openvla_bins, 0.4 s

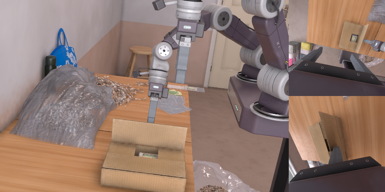R 21 101 1318, -16 99 -5, 4 6 100, 0. L 96 -65 1004, -10 93 34, 9 -33 94, 110. Camera 685, 10 -93 -34

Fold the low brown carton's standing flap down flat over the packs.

123 161 97 128 128 128 1 128 128 128 128 128 128 255
